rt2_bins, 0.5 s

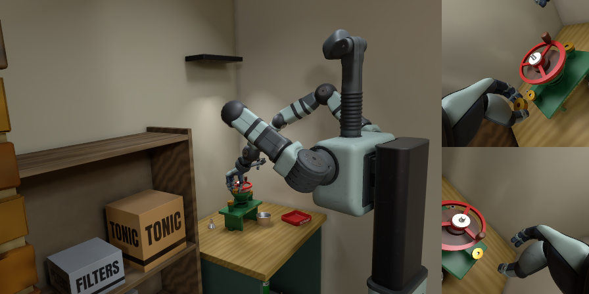R 610 -106 252, 0 0 -100, 98 19 0, 46, tips 12 10 105, 20 69 105, 5 68 105, -9 34 55. L 525 85 202, 0 2 -100, -99 -14 0, 20, tips 13 -23 104, 21 -55 105, 5 -55 105, -8 -36 47. Base. Camera -462 957 639, 76 -62 -18, -64 -77 -5

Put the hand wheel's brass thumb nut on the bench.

0 110 201 115 127 128 99 109 128 128 128 128 128 128 128 128 128 128 128 128 100 183 60 127 129 100 240 128 128 128 128 128 128 128 128 128 128 128 128 128 128 128
